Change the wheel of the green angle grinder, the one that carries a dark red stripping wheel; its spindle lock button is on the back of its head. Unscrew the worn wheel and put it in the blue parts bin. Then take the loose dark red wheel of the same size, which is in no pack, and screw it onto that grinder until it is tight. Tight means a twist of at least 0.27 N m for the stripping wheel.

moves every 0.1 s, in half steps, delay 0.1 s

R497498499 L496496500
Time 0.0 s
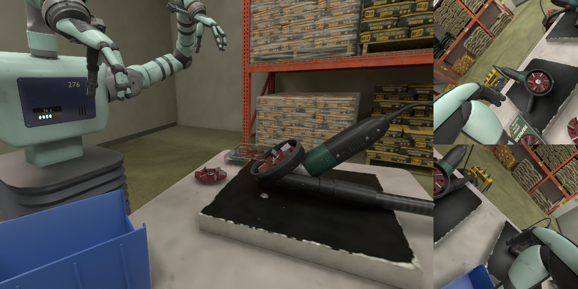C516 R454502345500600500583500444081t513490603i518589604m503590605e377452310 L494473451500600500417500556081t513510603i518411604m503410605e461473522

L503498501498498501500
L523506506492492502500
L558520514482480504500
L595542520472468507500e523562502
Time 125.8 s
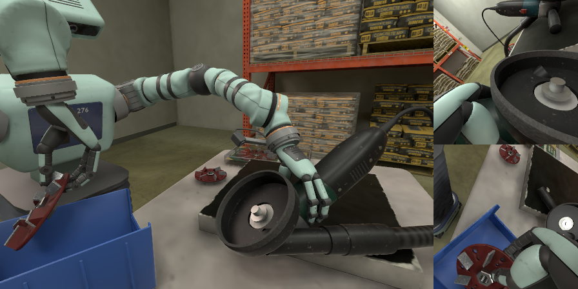C516 R440534326456585471571553547011t513527604i516551605m503551605e377483297 L535556339501599489455510589056t500494603i521427605m506424605e489497428

R503564510486500521500e557520516
R501564506487500518500
R497564504489500514500
R496564500491500513500
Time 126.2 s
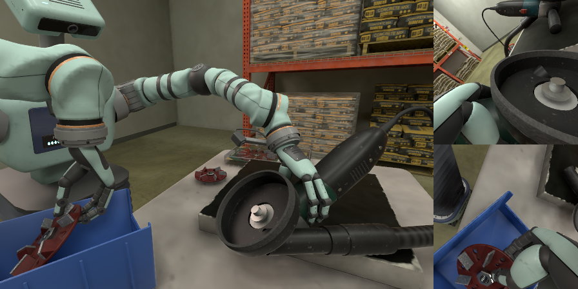C516 R441548327443573463561568541011t513527604i516551605m503551605e388487300 L535556339501599489455510589056t500494603i521427605m506424605e489497428

R496558500492500511500
R496550502495500507500
R496540502
R499534503
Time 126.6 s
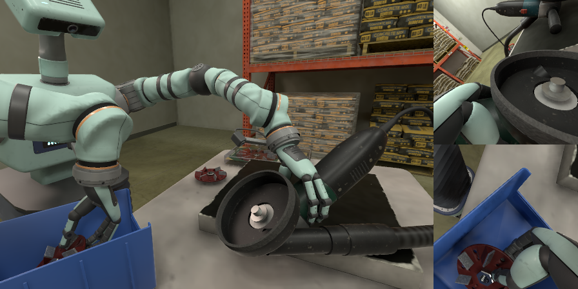C516 R440562326437566459555575537011t513527604i516551605m503551605e394493301 L535556339501599489455510589056t500494603i521427605m506424605e489497428

R500528504
R504522507
R505520506
R504516507t503531484i501477489 Lt510454487m499517498
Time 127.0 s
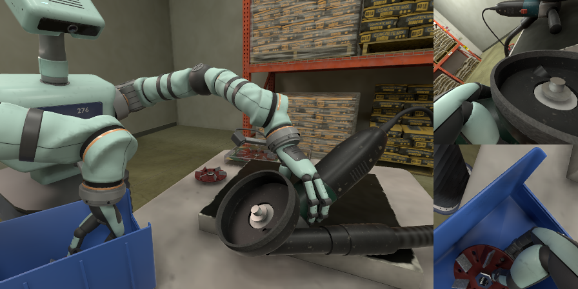C516 R441569327437566459555575537012t512527604i516552605m503552605e396498301 L535556339501599489455510588056t500494603i521427605m506424605e489497428

R503512505 L498490505
R502508504499500498500
hold
hold
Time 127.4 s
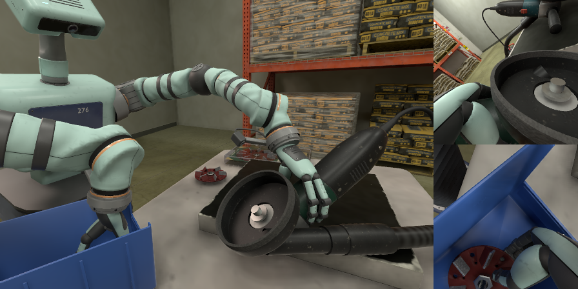C516 R442573327437565458554576536012t511527604i516552605m503552606e398500302 L535556339501599489455510588056t500494603i521427605m506424606e489497428

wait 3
Rt505531485m501487493
hold
Rt505530486i500477489
R499498503504498496500t502515495i501489496m501494497
R499494503506498490500t499500500i499500500m501500500
R500490504509500487500t499499500i498501500m500501500
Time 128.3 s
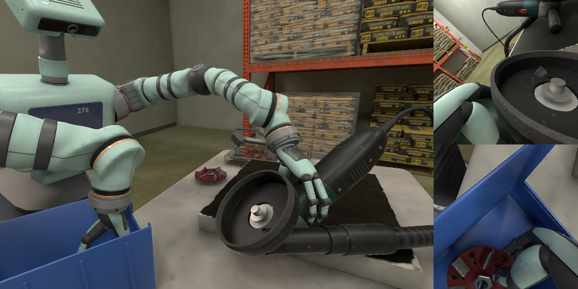C516 R442573327437565458554576536012t511527604i518552606m502553606e398500302 L535556339501599489455510588056t500494603i521427605m506424606e489497428

R504490504512500483500t500499500i499501500m500501500
R506488508514500479500t500499499i499501499m500502499
R506486508515500477500t500498499i499502499m500503499
R506480508516500474500t501492500i500507499m500508499
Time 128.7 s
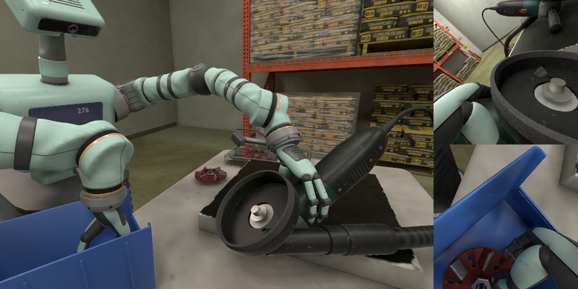C516 R443572328445575464563566542019t511524604i516556606m503555606e393501299 L535556339501599489455510588056t499494603i521427605m506424606e489497428

R506474508518500473500t502485501i501514499m501514499
R505464506518500473500t502482501i502520499m501516500
R503460505513500478500t501482501i502522499m501517500
R503454505513500480500t500483500i501516500m500516500
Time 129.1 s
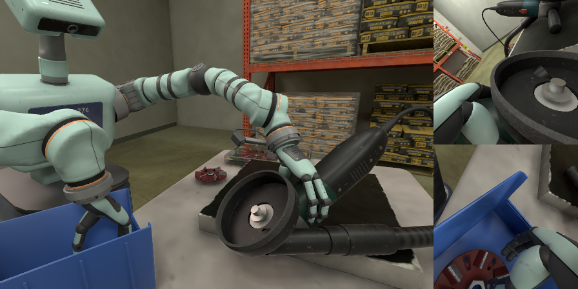C516 R445569330459587473572549548039t512514604i516566605m503566605e383502294 L535556339501599489455510589056t499494603i521427605m506424606e489497428

R503450505514500479500t500483498i500510500m500516499
R503450505514500479500t500483495i500512496m500517496
R503450505513500480500t500483493i500515493m500517493
R500462504509500487500t500483491i500518489m500518490
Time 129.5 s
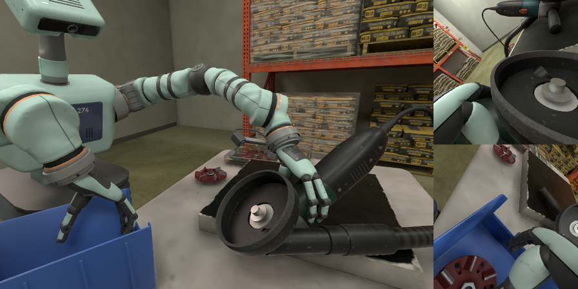C516 R447558331476596483580529553081t513490603i518588604m503589604e375500292 L535556339501599489455510588056t499494603i521427605m506424606e489497428

Rt498487491i500513490m500513491
R499496503502500499500
Rt501496496i500503497
hold
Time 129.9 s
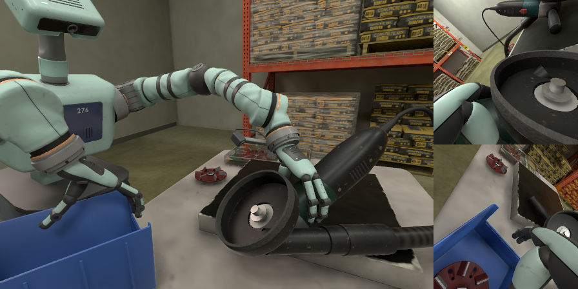C516 R447554331482598488581522554081t511473593i518606593m503607594e372499291 L535556339501599489455510588056t499494603i521427605m506424606e489497428

R509496518503502496500
R524494539506502490500
R536492560508500485500
R545492573511500481500
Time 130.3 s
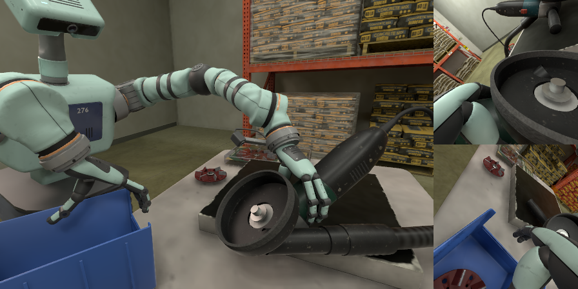C516 R449554334484598490582519554081t513471592i518607592m503608593e374500292 L534556339501599489455510588056t499494603i521427605m506424606e489497428

R551492580513502480500
R550494582513502480500e556516519
R546496584512500483500
R541500587509500487500
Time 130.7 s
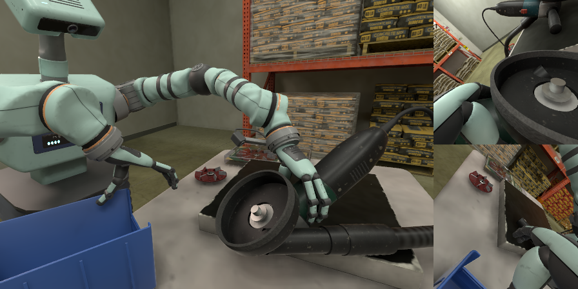C516 R460553349497600498584504554081t513471592i518607592m503608593e385503295 L535556339501599489455510588056t499494603i521427605m506424606e489497428

R538504590506502490500
R535508592504502491500
R531510594
R528512593
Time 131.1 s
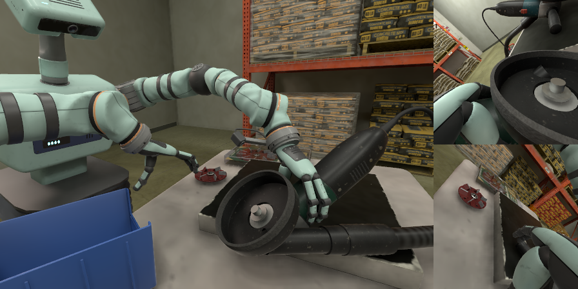C516 R471554371506600504584493554081t513471592i518607592m503608593e399507302 L535556339501599489455510588056t499494603i521427605m506424606e489497428

R527514591
R527514591501502497500
R526514592
R526516592
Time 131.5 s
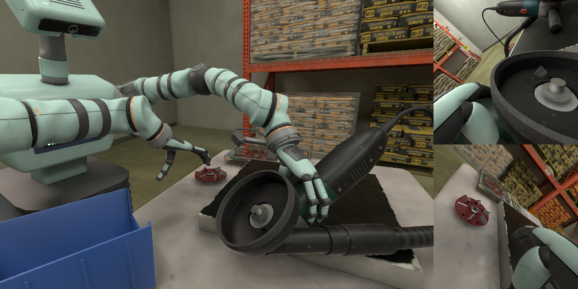C516 R477557388507600504584492553081t513471592i518607592m503608593e413510315 L535556339501599489455510588056t499494603i521427605m506424606e489497428

R527516594
R528514593
R527514591
R525514590501500497500
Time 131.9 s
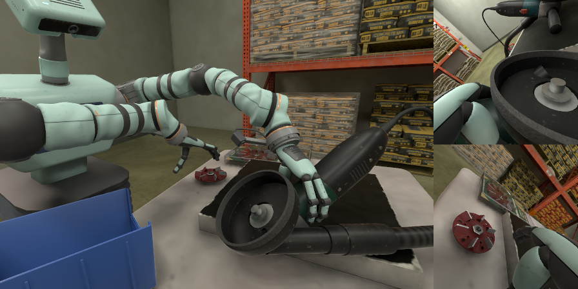C516 R484562411507600505584492553081t513471592i518607592m503608593e424513332 L535556340501599489455510588056t499494603i521427605m506424606e489497428

R524512584
R520510573501502497500
R515508557
R512506541
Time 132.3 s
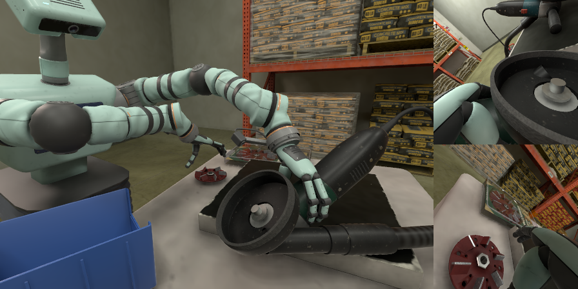C516 R490565429507600505585491553081t513471592i518607592m503608593e430516350 L535556340501599489455510588056t499494603i521427605m506424606e489497428

R505502524
hold
hold
R497496499
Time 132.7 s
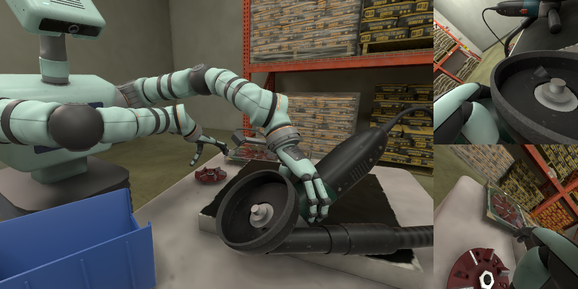C516 R491567435508600505585491552081t513471592i518607592m503608593e431517356 L535556340501599489455510588056t499494603i521427605m506424606e489497428

Lt512454487m499517497
R497498499
R498508496497500504500
R499522494495500507500e500502509
R498530492495500507500e501498511
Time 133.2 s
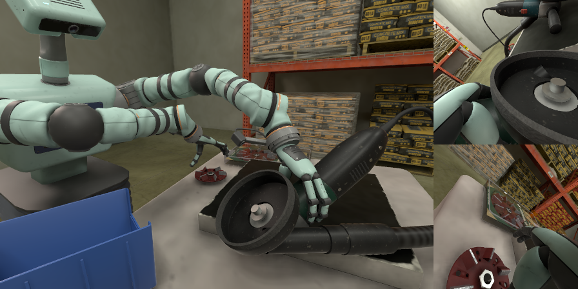C516 R492568434507600504585492552081t513471592i518607592m503608593e431518357 L535556340501599489455510588056t500494603i521427605m506424606e489497428

R498532492496500506500e501496511
R498528496497500504500e501498511
R496522500e502502508
R496514500
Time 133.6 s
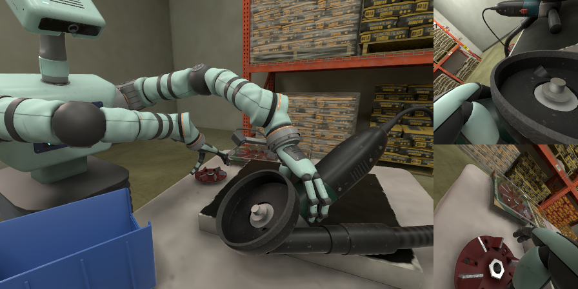C516 R492575433502600502585497553081t513471592i518607592m503608593e431517359 L535556340501599489455510588056t500494603i521427605m506424606e489497428

R497506499
hold
hold
hold
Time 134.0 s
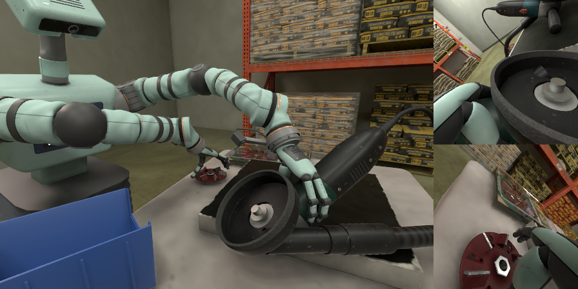C516 R492578433502600501585497552081t513471591i518607592m503608593e431517360 L535556340501599489455510589056t500494603i521427605m506424606e489497428

hold
hold
R495496498
R494496496
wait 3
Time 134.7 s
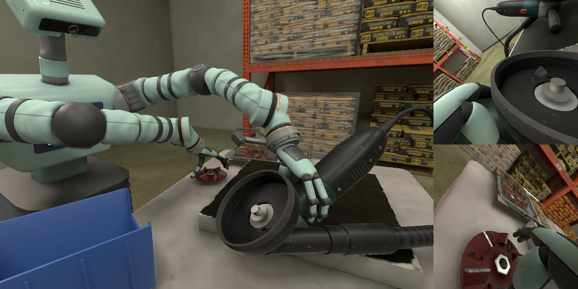C516 R492578432502600501585497552081t513471591i518607592m503608593e431517359 L535556340501599489455510589056t500494603i521427605m506424606e489497428

Rt500506504i500496503m500495504
Rt500510507i500490507m500489508
Rt500511508i500490508m500488509
Rt500505504i500499500m500501499
Rt500502500
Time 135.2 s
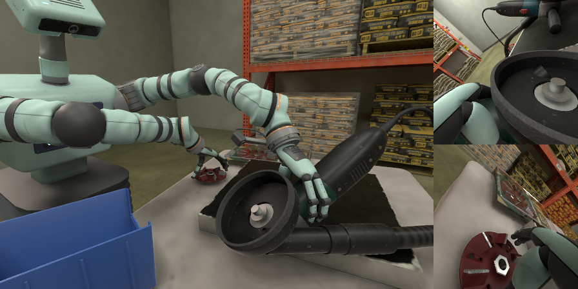C516 R492577432502600501585497552081t513475595i518603596m503602600e431517359 L535556340501599489455510589056t500494603i521427605m506424606e489497428

R498500501
Rt500505502i500495503m500496501
hold
hold
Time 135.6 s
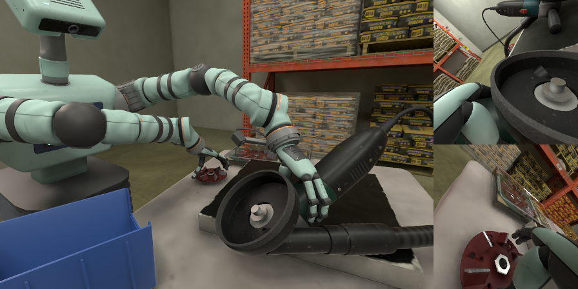C516 R492577432502600501585498552081t513475595i518604594m503603597e431517359 L535556340501599489455510589056t500494603i521427605m506424606e489497428

hold
Rt500505503i499495503m500497502
Rt500506503i499494503
hold
Rt500508504i500493504m501496502
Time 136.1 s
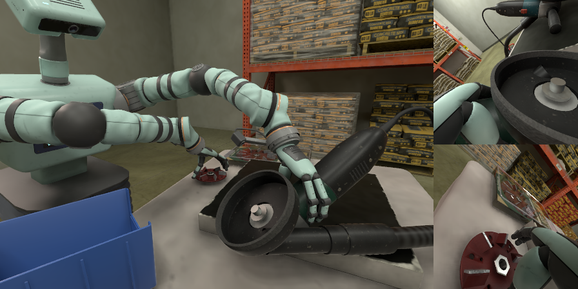C516 R492577432502600501585497552081t513476596i518603595m503602598e431517359 L535556340501599489455510589056t500494603i521427605m506424606e489497428

Rt500508504i500492504m501495502
Rt500510505m501494502
Rt500511505i499491504m500494502
hold
R497496499t500513506i499490505m500494502
R497494499
R496492502t500515507i499489505m500493502
R496488502
